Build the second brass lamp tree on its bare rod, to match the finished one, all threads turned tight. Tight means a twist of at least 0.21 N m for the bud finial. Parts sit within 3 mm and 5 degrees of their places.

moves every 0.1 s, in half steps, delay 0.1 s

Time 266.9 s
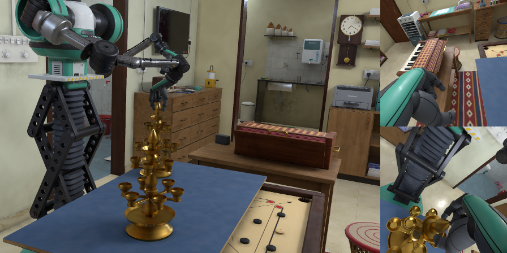C512 R468565659503600500416502554019t515523624i515571625m506543574r490540566l479539559e419512607 L479532753502593464400500493028t515483624i515424626m507457574r490460566l478461560e380530769

Rt500503500i500501500
hold
Rt500501500i500497500
Rt501508498i501488498m500500498r500500498l500501499
Rt501516496i502481495m500500497r500500497l500500497
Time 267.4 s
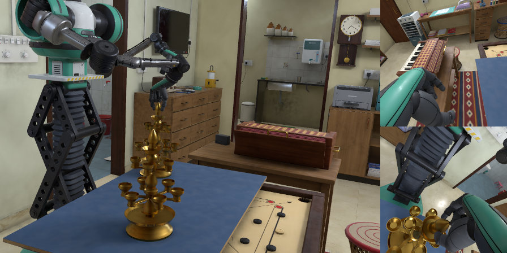C512 R468565659503600500416502554014t515527624i515570625m506543574r490540566l479539559e419512607 L479532753502593464400500493028t515483624i515424626m507457574r490460566l478461560e380530769

Rt502518494i503479493m500500497
Rt502519494i503479493m500500497r500500497l501500497
R500498500500528500500m500500497r500500497
R500498500502568500500m500500497l501501498
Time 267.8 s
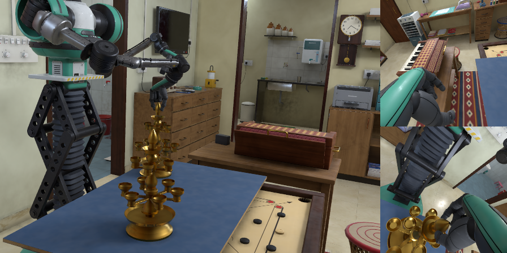C512 R468566659503600500416502554011t515529623i516567625m506543571r490540563l479539556e419512607 L479532753503593464400500493028t515483624i515424626m507457574r490460566l478461560e380530769

R498498498504598499500m500500497r500500497l500500498
R498498498504608499500
R500498500504610501500m500500497r500501497l500500498
R500498500504612501500
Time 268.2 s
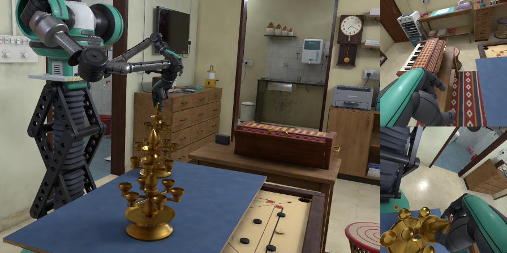C512 R467566659503600499459502591011t515529624i516567625m506543567r490540560l479539554e410521595 L479532753502593464400500493028t515483624i515424626m507457574r490460566l478461560e380530769

R500500500504612499500
R500500500504610499500m500501498r500501498l500501499
R500498500504610501500
R502498500504610501500
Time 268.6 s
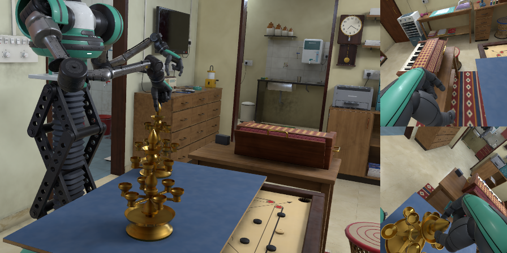C512 R467566659503600499535500594011t515529624i516567625m506543565r490541558l479540552e396530585 L479532753502593464400500493028t515483624i515424626m507457574r490460566l478461560e380530769

R502500500504610499500m500501499r499501499l500501499
R502498500504610499500
R502498500502612498500
R504498501502612500500
